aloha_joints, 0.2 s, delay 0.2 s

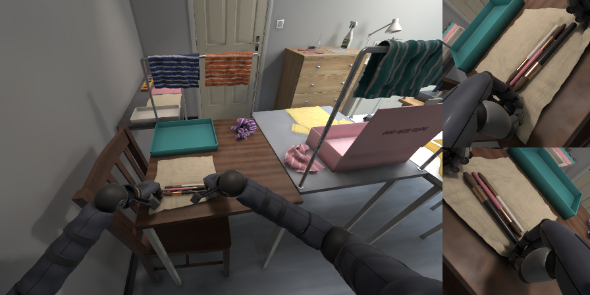R joints 35 22 -51 108 20 -80 37, 524 -39 794, 3 1 -100, 94 33 3, 0, tips 18 50 119, 17 61 125, 5 42 123, -12 48 122, -28 50 109. L joints 23 34 -31 112 31 -74 19, 528 168 792, 3 -1 -100, -94 35 -3, 1, tips 17 -45 119, 21 -59 123, 4 -63 123, -13 -63 122, -28 -65 109. Torso joints 637. Base. Head -9 40. Camera 134 -13 1359, 76 -12 -64, -16 -99 0
[0.404, 0.594, -0.540, 1.959, 0.533, -1.292, 0.337, 0.01, 0.017, -0.045, 0.119, 0.021, -0.059, 0.123, 0.004, -0.063, 0.123, -0.013, -0.063, 0.122, -0.028, -0.065, 0.109, 0.618, 0.390, -0.890, 1.886, 0.348, -1.391, 0.649, 0.00, 0.018, 0.050, 0.119, 0.017, 0.061, 0.125, 0.005, 0.042, 0.123, -0.012, 0.048, 0.122, -0.028, 0.050, 0.109, 0.637, 0.000, 0.000, 0.000, -0.157, 0.690]

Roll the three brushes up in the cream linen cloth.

[0.403, 0.594, -0.539, 1.960, 0.533, -1.291, 0.337, 0.23, 0.015, -0.028, 0.124, 0.021, -0.065, 0.126, 0.004, -0.065, 0.125, -0.013, -0.065, 0.121, -0.027, -0.067, 0.109, 0.618, 0.389, -0.891, 1.885, 0.347, -1.391, 0.649, 0.00, 0.020, 0.074, 0.104, 0.020, 0.039, 0.116, 0.005, 0.035, 0.119, -0.012, 0.047, 0.122, -0.028, 0.051, 0.109, 0.637, 0.000, 0.000, 0.000, -0.157, 0.690]
